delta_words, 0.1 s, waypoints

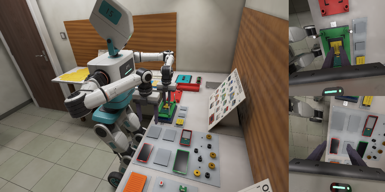R -27 536 666, 0 100 0, 94 0 -34, 78. L 107 641 968, 0 100 0, 94 0 -35, 20. Base. Camera 1516, -5 50 86, 100 9 0

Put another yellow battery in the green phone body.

R tipaway 0 L down 7 tipaway 0 B500500500
